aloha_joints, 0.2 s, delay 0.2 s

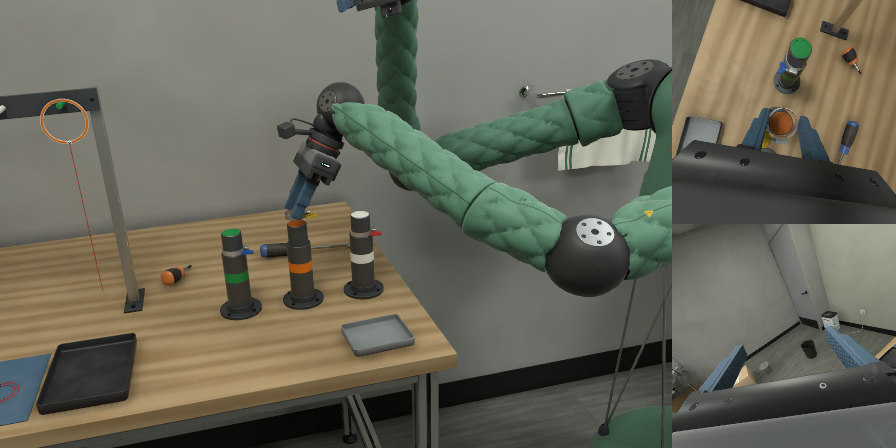R joints 66 30 -17 112 -104 67 16, 775 -134 567, 56 83 -7, 80 -56 -19, 110. L joints 78 0 -64 75 -136 97 58, 919 -228 196, 49 -4 -87, -8 -100 0, 40. Torso joints 557. Camera 1218 855 609, -31 -88 -37, -93 35 -6
[1.370, -0.001, -1.115, 1.315, -2.376, 1.688, 1.012, 0.36, 1.156, 0.521, -0.303, 1.961, -1.819, 1.166, 0.287, 1.00, 0.557]

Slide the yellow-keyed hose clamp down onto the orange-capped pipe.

[1.366, 0.001, -1.116, 1.317, -2.377, 1.685, 1.011, 0.33, 1.156, 0.521, -0.302, 1.962, -1.818, 1.166, 0.286, 1.00, 0.557]
